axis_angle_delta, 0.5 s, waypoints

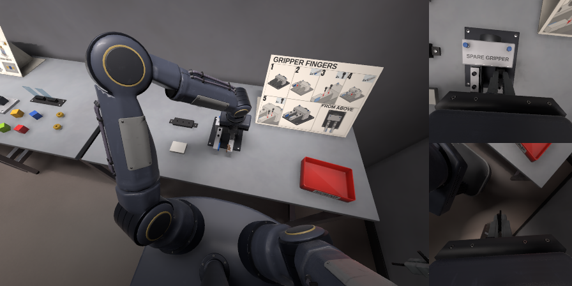R 97 -425 198, 0 -1 -100, 64 -77 0, 4. L 460 30 73, 25 1 -97, 2 -100 0, 9. Base. Head 13 58. Camera 38 15 645, 51 12 -85, 23 -97 0

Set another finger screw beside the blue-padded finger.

right position: 0.0 0.0 0.0; gripper: 0.0
left position: 0.1 0.0 0.9; rotation: -0.01 0.01 1.00 8.5; gripper: 0.0
